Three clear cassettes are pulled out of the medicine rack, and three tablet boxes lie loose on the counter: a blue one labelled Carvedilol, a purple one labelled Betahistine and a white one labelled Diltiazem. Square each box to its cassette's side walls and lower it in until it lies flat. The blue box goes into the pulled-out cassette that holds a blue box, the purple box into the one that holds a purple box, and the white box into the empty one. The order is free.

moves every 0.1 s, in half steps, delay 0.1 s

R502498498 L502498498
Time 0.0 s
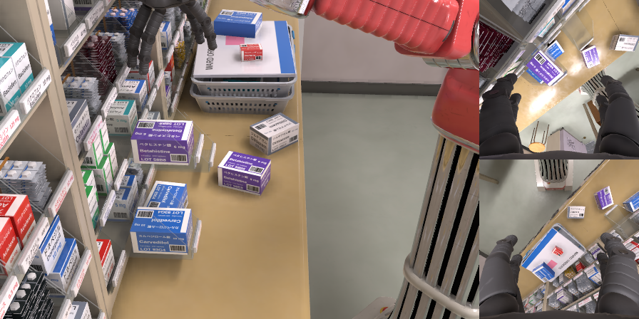C535 R540582572500600500424500435126t518426647i518574647m482574647r482426647e621536579 L470603480500600500576500565126t518574647i518426647m482426647r482574647e512544410

hold
L505502494
L509506489502498498500
L516514484
R500496498 L522520478502498496500
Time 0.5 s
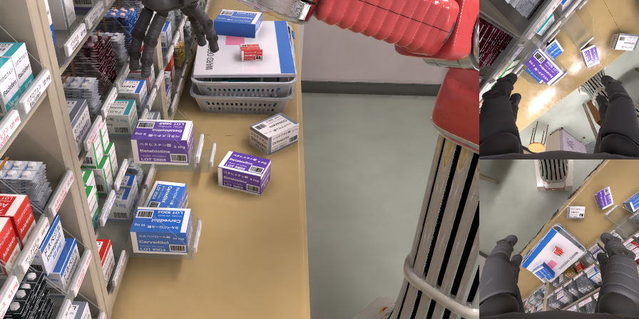C535 R540582572500600500424500435126t518426647i518574647m482574647r482426647e621536580 L472604479501600501575499566126t518574647i518426647m482426647r482574647e512545408

L530528479504498496500
L536534484505500494500e498564462
L543538488507502495500e498574464
L549540497509502495500e497580470
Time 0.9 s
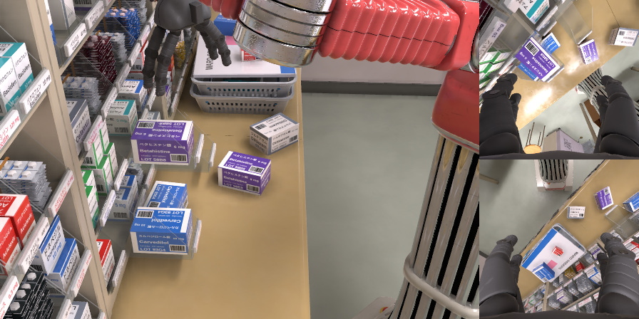C535 R540582572500600500424500435126t518426647i518574647m482574647r482426647e621536579 L478610476504600504575495566126t518574647i518426647m482426647r482574647e513555401

L556538508508504497500
L560536518510508499500
L564534527512510499500
L563528537512510499500e491588505
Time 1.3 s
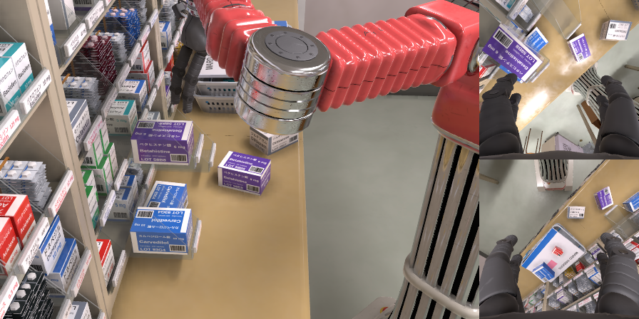C535 R540582572500600500424500435126t518426647i518574647m482574647r482426647e620536579 L490619478505599511578489562126t518574647i518426647m482426647r482574647e512573396

L564520543512512501500e490574517
L566512547514512503500e489572525
L562506547516512504500e491574529
L554500544514512505500e491564531
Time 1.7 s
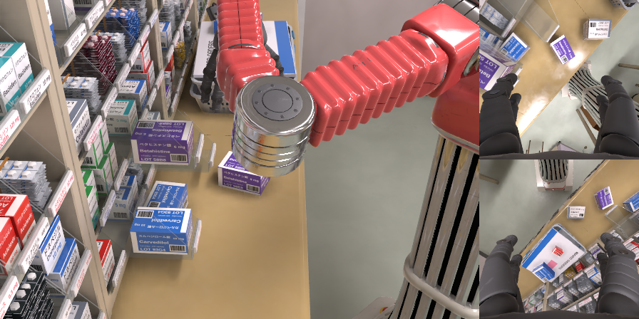C535 R540582572500600500424500435126t518426647i518574647m482574647r482426647e620536579 L503623488505598520582485554126t518574647i518426647m482426647r482574647e510591399

L546498537512512505500e491550533
L539496532512510505500e493540529
L532494523510506503500e496532524
L519494514506504503500
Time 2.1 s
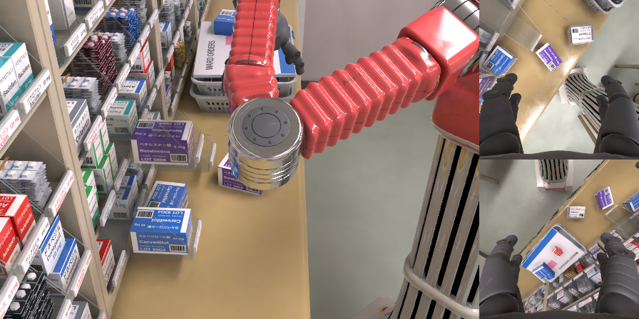C535 R540582572500600500424500435126t518426647i518574647m482574647r482426647e620536579 L512623496503596528587484546126t518574647i518426647m482426647r482574647e508602405

L510496505
hold
hold
hold
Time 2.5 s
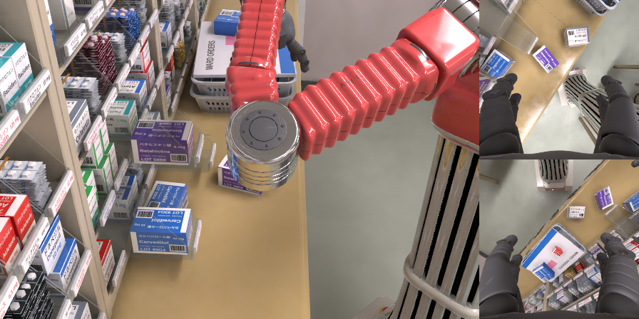C535 R540582572500600500424500435126t518426647i518574647m482574647r482426647e621536579 L514623497503596529588484545126t518574647i518426647m482426647r482574647e508604407

hold
hold
L502496498
hold
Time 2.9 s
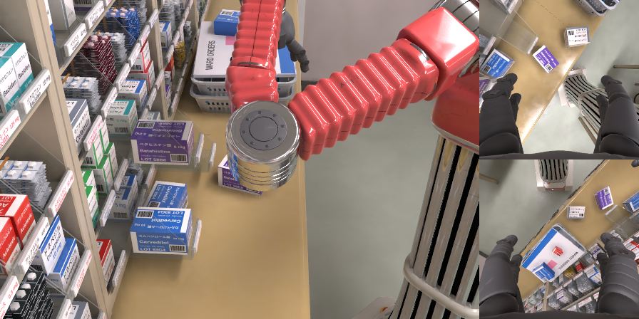C535 R540582572500600500424500435126t518426647i518574647m482574647r482426647e621536579 L514623497503596529588484545126t518574647i518426647m482426647r482574647e508604407

hold
L502498502
L503508512498498500500t500499501i500502501m500502501r500498501e495500510
L506524525496498500500t500494502i500510503m500510503r500490503e489502525
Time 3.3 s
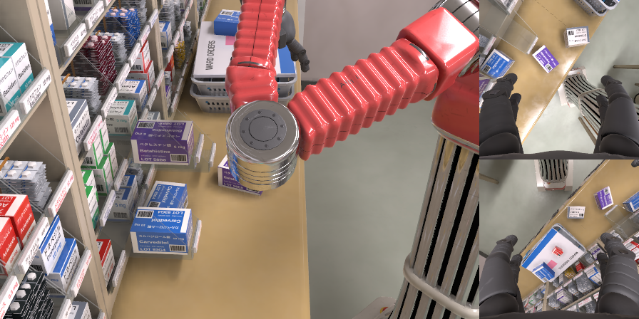C535 R540582572500600500424500435126t518426647i518574647m482574647r482426647e621536579 L514623497503596529588484545126t518574647i518426647m482426647r482574647e507604408

L507542545492496499500t500499500i500501500m500501500r500499500e481516550
L512558564490494501500t500497500i500504501m500504501r500496501e478536576
L512568576488494501500t500490502i500514503m500514503r500486503e481540590
L514576580488494501500t500499500i500501500m500501500r500499500e488544595
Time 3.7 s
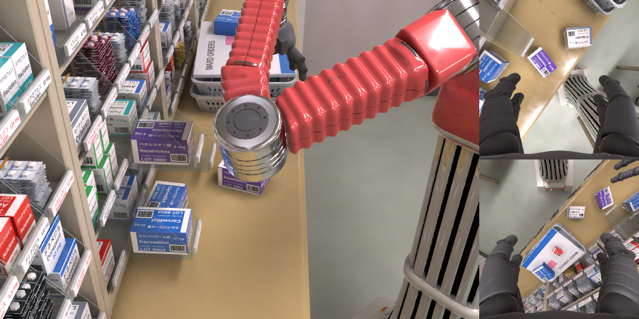C535 R540582572500600500424500435126t518426647i518574647m482574647r482426647e621536579 L516633508502597523586487549123t518570648i518431648m482431648r482569648e504608418

L514578580488492501500t500504499i500495498m500495498r500505498e492536594
L516580582488492503500t500507498e498538596
L514576580488492503500
L516578582488494503500
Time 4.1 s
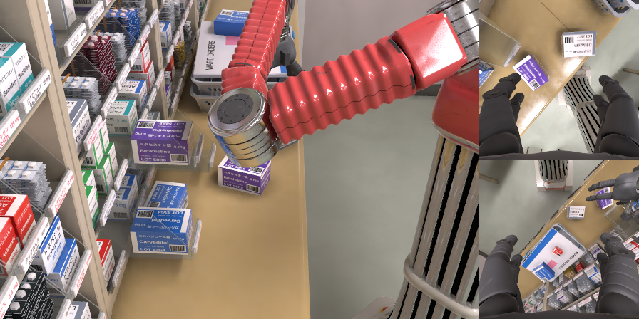C535 R540582572500600500424500435126t518426647i518574647m482574647r482426647e621536579 L518650525500599513583493555125t518571647i518430647m482430647r482570647e502616438

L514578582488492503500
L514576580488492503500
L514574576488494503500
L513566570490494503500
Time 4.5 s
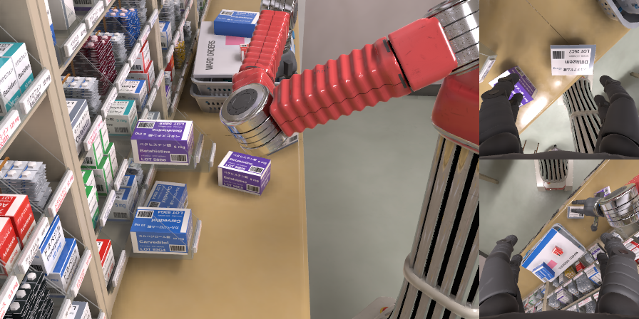C535 R540582572500600500424500435126t518426647i518574647m482574647r482426647e621536579 L521667542499600503580499559126t518572647i518429647m482429647r482571647e507625459

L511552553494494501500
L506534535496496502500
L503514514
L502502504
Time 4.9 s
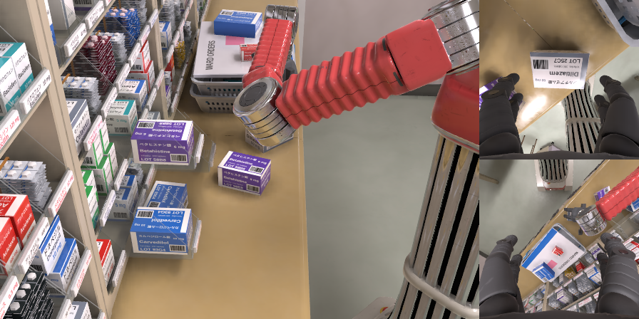C535 R540582572500600500424500435126t518426647i518574647m482574647r482426647e621536579 L523677552497600497579504562126t518572647i518429647m482429647r482571647e513629472

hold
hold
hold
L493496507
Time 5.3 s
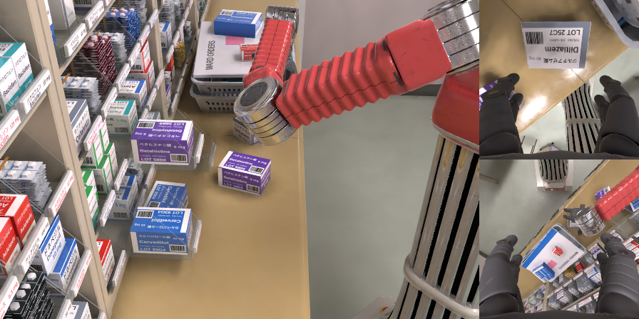C535 R540582572500600500424500435126t518426647i518574647m482574647r482426647e621536579 L523677552497600497579504562126t518572647i518429647m482429647r482571647e513629473

L484498516
L473498529500498500500
L462500536500496500500
L460512538
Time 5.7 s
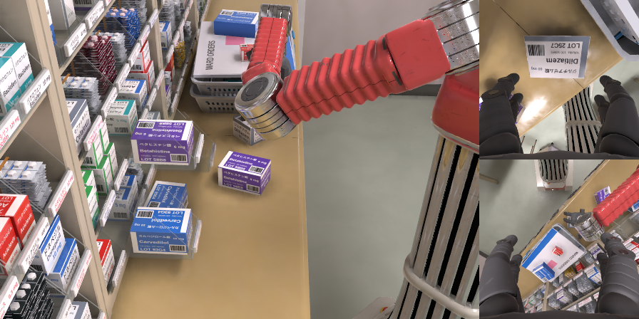C535 R540582572500600500424500435126t518426647i518574647m482574647r482426647e621536579 L518677556498600497578504563126t518572647i518429647m482429647r482571647e513628476

L467526531502498500500e507492525
L482536518e507500513
L493534505t500498500i500501500m500501500r500499500
L500530498t500494500i500504500m500504500r500496500
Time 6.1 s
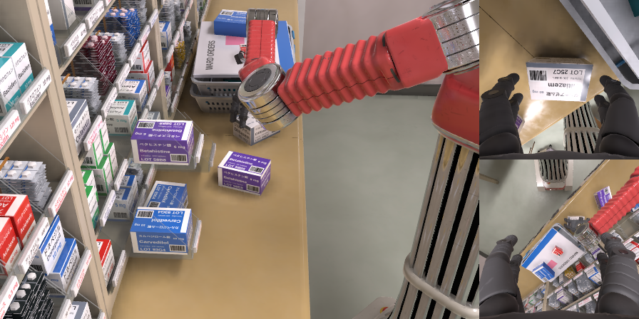C535 R540582572500600500424500435126t518426647i518574647m482574647r482426647e621536579 L512682562498600498577503564126t518572647i518429647m482429647r482571647e515626481

L500518498t500492500i500508500m500508500r500492500
L502510498t500490500i500510500m500510500r500490500
Lt500491499i500510499m500510499r500490499
Lt500493499i500508499m500508499r500492499
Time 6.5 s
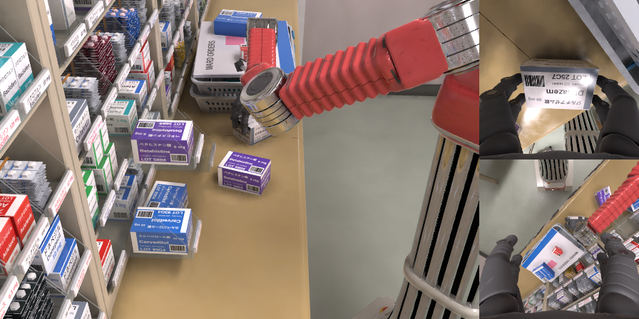C535 R540582572500600500424500435126t518426647i518574647m482574647r482426647e621536579 L512688562498600498577503564107t518561647i518439647m482439647r482561647e516628481

Lt500496500i500499500m500499500r500501500
Lt500503501i500504501m500504501r500496501
Lt500499502i500511502m500511502r500489502
Lt500496502i500517502m500516502r500485502
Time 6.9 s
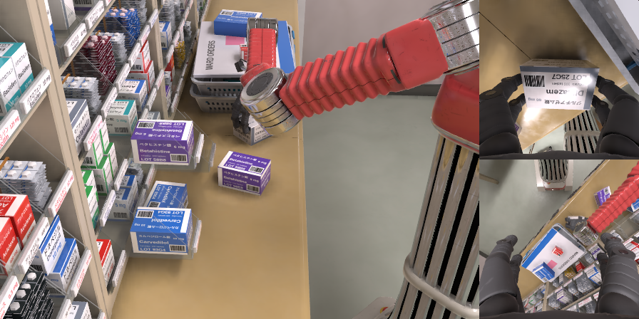C535 R540582572500600500424500435126t518426647i518574647m482574647r482426647e621536579 L512688562498600498577503564103t518560647i518441647m482441647r482559647e516628481

Li500514501
Lt500494501i500512501m500512501r500484501
Li500511501
hold
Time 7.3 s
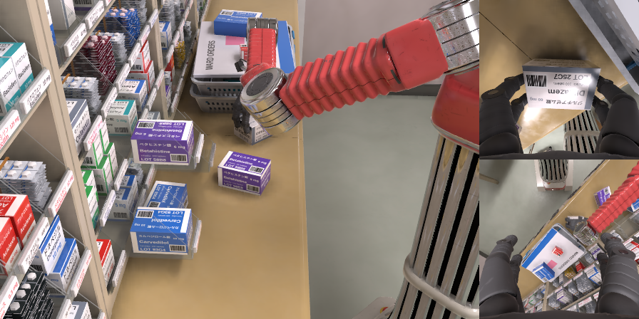C535 R540582572500600500424500435126t518426647i518574647m482574647r482426647e621536579 L512688562498600498577503564100t518560648i518444647m482444647r482559647e516628481

R502490498e497510510 L500490500e506502503
R502480498e492516517 L500478500e514498501
R502466498e490512519 L502466500t500495501e518490502
R502456498e489500513 L502456498e518482502
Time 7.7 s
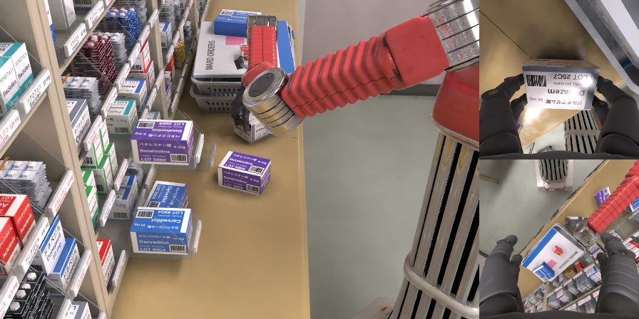C535 R540579572500600500424500435126t518426647i518574647m482574647r482426647e620538581 L512685562498600498577503564100t518559648i518444647m482444647r482558647e517628481

R502446498e487494507 L502446496e518476502
R502448498e487486505 L502446498e516472504
R502452498e490482503 L500450500e516470504
R500454498e492478501 L500452500e514468503
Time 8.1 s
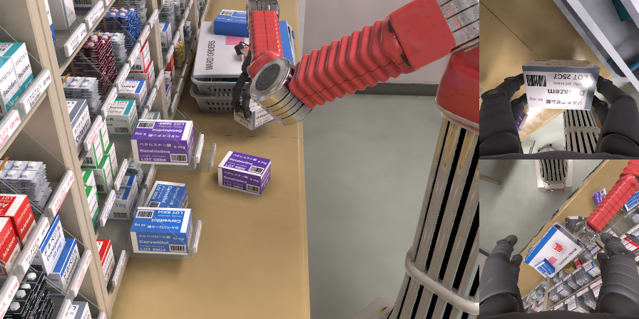C535 R540570572500600500424500435126t518426647i518574647m482574647r482426647e617536583 L512676562498600498577503564100t518559648i518444647m482444647r482558647e521624482

R500454498e492476501 L502454498e512468503
R502454496e494476501 L502456498e512468503
R502456496e494474501 L500456498e512466503
R502456498e494472501 L502454498e512466503
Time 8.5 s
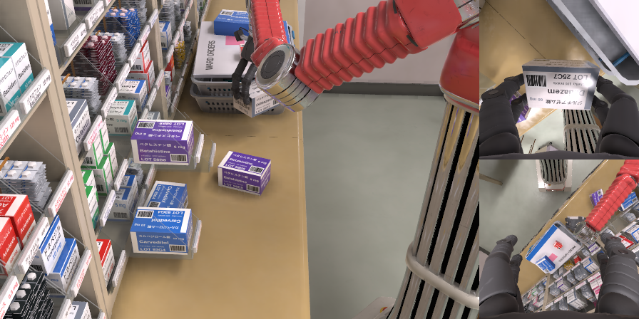C535 R540559572500600500424500435126t518426647i518574647m482574647r482426647e616531583 L512665562498600498577503564100t518559648i518444647m482444647r482558647e523617482

R502454500e494472499 L502454498e512466503
R500454498e494474499 L502454500e512468503
R502456498e494474499 L500456498e512468503
R502458498e494476499 L502458498e514470503
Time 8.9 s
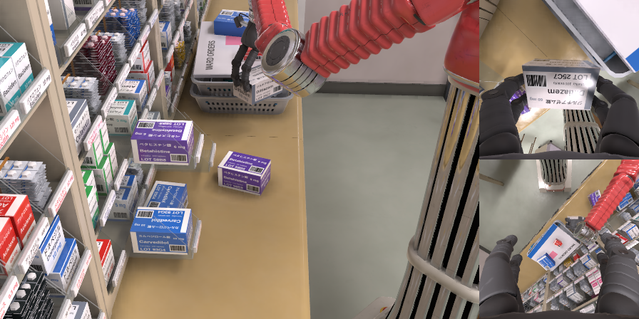C535 R540551572500600500424500435126t518426647i518574647m482574647r482426647e614525583 L512656562498600498577503564100t518559648i518444647m482444647r482558647e526610483

R502456498e494472499 L502456498e516468504
R502454496e496466500 L502454500e517468506
R502458496e500462502 L500456498e519470506
R502470496e502468504 L502468498e522476504
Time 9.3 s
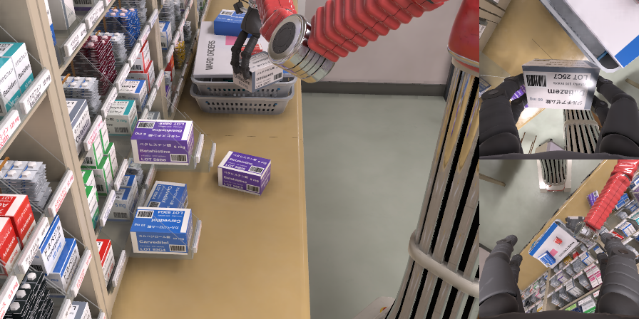C535 R540542572500600500424500435126t518426647i518574647m482574647r482426647e613519583 L512648562498600498577503564100t518559648i518444647m482444647r482558647e529603484

R500482498e502482504 L502482498e521490506
R500492500 Le516500504
hold
R502496498
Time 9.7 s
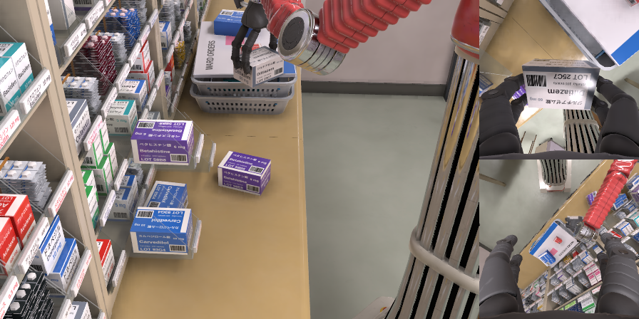C535 R540539572500600500424500435126t518426647i518574647m482574647r482426647e613515583 L512645562498600498577503564100t518559648i518444647m482444647r482558647e533600485

hold
hold
L495496487500506500500
L487500473500512500500
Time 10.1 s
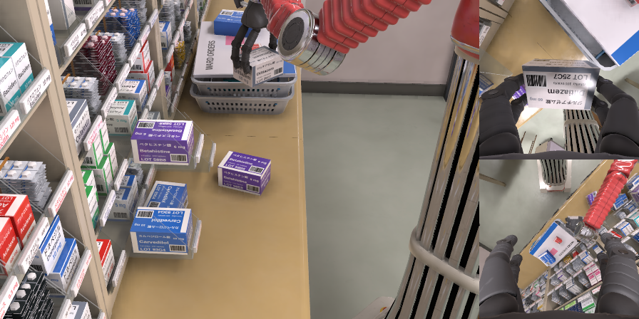C535 R540539572500600500424500435126t518426647i518574647m482574647r482426647e613515583 L512645562498600498577503563100t518559648i518444647m482444647r482558647e533600485

L475506451500522500500
L468508436500528500500
L462510424500534500500
L456510417500538500500
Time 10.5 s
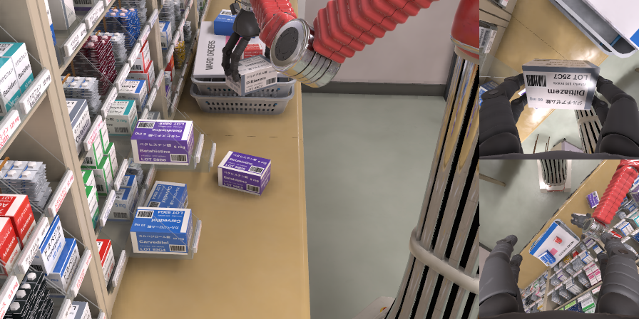C535 R540539572500600500424500435126t518426647i518574647m482574647r482426647e613515583 L506647552497600498587503550100t518559648i518444647m482444647r482558647e530602476

L454512415500540500500
L455512413500540500500
L457512413500538500500
L454512415500538500500
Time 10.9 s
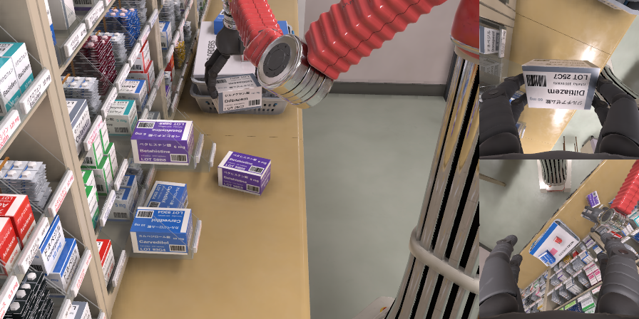C535 R540539572500600500424500435126t518426647i518574647m482574647r482426647e613515583 L497650534497600499597503523100t518559648i518444647m482444647r482558647e523602459

L458510423500536500500e476478423
L463510430500532500500
L473506447500524500500
L482504464500516500500r500484502
